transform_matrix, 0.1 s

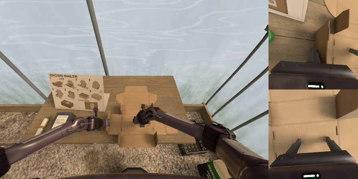R 486 -50 831, 31 0 -95, 1 -100 0, 90. L 468 203 849, 41 -20 -89, 2 -97 22, 0. Base. Head 0 49. Camera 128 3 1625, 65 0 -76, 0 -100 0
right matrix: 0.950 0.010 0.312 0.486 0.010 -1.000 0.003 -0.050 0.312 0.001 -0.950 0.831; gripper: 0.090
left matrix: 0.911 0.017 0.411 0.468 0.107 -0.975 -0.197 0.203 0.397 0.224 -0.890 0.849; gripper: 0.000
base: 0.000 0.000 0.000
head: 0.000 0.861

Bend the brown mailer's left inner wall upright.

right matrix: 0.950 0.011 0.311 0.486 0.010 -1.000 0.003 -0.050 0.311 0.000 -0.950 0.822
left matrix: 0.912 0.008 0.411 0.468 0.106 -0.970 -0.217 0.184 0.397 0.241 -0.886 0.873
